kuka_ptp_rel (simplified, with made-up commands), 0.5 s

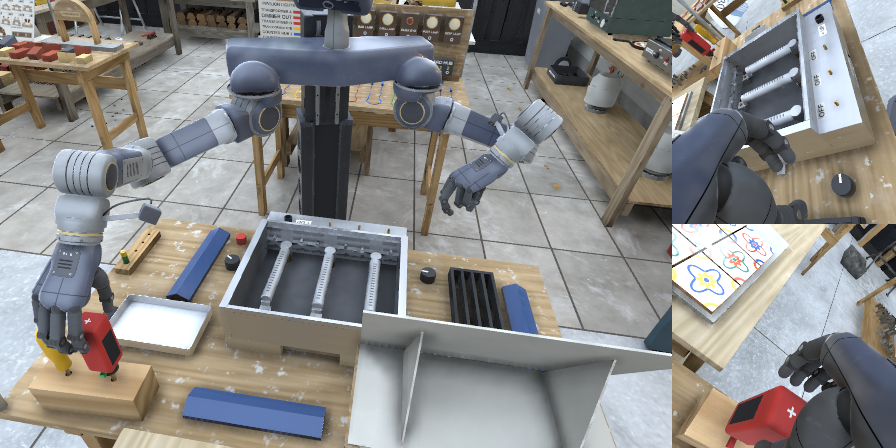R joints 55 85 -56 57 56 -79 10, 617 -496 221, -3 -3 -100, 95 -30 -2, 63, tips 15 8 125, 21 86 126, 4 85 125, -13 86 122, -27 88 109. L joints 62 78 -58 97 113 -100 -48, 399 221 223, 0 0 -100, 0 100 0, 35, tips 15 -22 124, 24 -72 125, 6 -72 125, -10 -40 66, -21 -39 59. Torso joints 518. Base. Camera 1106 -228 761, -77 18 -61, 20 98 4

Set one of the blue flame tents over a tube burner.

R: PTP_REL {A1 -1.34, A2 3.93, A3 2.08, A4 -2.68, A5 1.03, A6 -2.93, A7 -1.10}
L: GRIP(34.7)
